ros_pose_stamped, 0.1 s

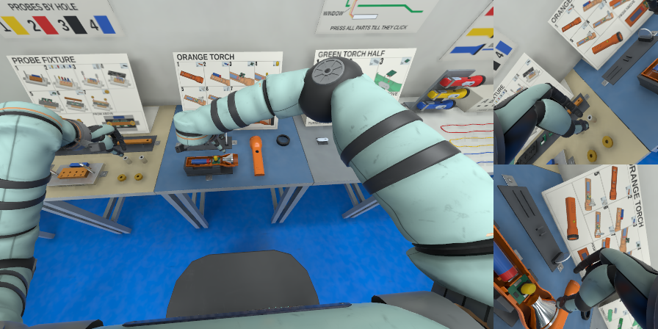R 531 50 906, 0 -36 -93, 100 -1 0, 32, tips 13 9 105, 13 70 105, 5 37 62. L 465 339 968, 0 0 -100, -100 0 0, 2, tips 13 -29 105, 13 -50 106, 5 -37 62. Base. Head -4 48. Camera 139 -2 1348, 56 -5 -83, -7 -100 1
right_pose: {position: {x: 0.5306, y: 0.0502, z: 0.9056}, orientation: {x: 0.697, y: 0.693, z: -0.131, w: 0.129}}
right_gripper: {position: 0.0318}
right_thumb: {thumb_x: 0.0127, thumb_y: 0.0090, thumb_z: 0.1048}
right_index: {index_x: 0.0128, index_y: 0.0701, index_z: 0.1054}
right_middle: {middle_x: 0.0054, middle_y: 0.0368, middle_z: 0.0623}
left_pose: {position: {x: 0.4648, y: 0.3394, z: 0.9676}, orientation: {x: 0.706, y: -0.708, z: 0.001, w: 0.002}}
left_gripper: {position: 0.0019}
left_thumb: {thumb_x: 0.0128, thumb_y: -0.0287, thumb_z: 0.1048}
left_index: {index_x: 0.0135, index_y: -0.0498, index_z: 0.1058}
left_middle: {middle_x: 0.0054, middle_y: -0.0367, middle_z: 0.0625}
base: {forward: 0.0000, left: 0.0000, turn_left: 0.000}
head: {pan: -0.066, tilt: 0.844}

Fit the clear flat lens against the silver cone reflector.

right_pose: {position: {x: 0.5719, y: 0.0475, z: 0.9015}, orientation: {x: 0.707, y: 0.703, z: -0.054, w: 0.052}}
right_gripper: {position: 0.0349}
right_thumb: {thumb_x: 0.0128, thumb_y: 0.0070, thumb_z: 0.1047}
right_index: {index_x: 0.0128, index_y: 0.0714, index_z: 0.1054}
right_middle: {middle_x: 0.0054, middle_y: 0.0369, middle_z: 0.0625}
left_pose: {position: {x: 0.4652, y: 0.3390, z: 0.9676}, orientation: {x: 0.706, y: -0.708, z: 0.000, w: 0.002}}
left_gripper: {position: 0.0018}
left_thumb: {thumb_x: 0.0130, thumb_y: -0.0288, thumb_z: 0.1049}
left_middle: {middle_x: 0.0053, middle_y: -0.0360, middle_z: 0.0620}
